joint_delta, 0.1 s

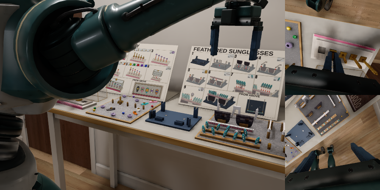R joints 125 44 -110 86 -66 97 -141, 489 -257 297, 0 0 -100, 0 -100 0, 110. L joints 82 93 -97 122 -98 77 48, 315 414 46, 0 0 -100, -33 95 0, 7. Torso joints 333. Base. Camera -120 -647 376, 58 76 -28, 79 -61 1

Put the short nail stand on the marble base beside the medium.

L493497494497493488502493 B500500500
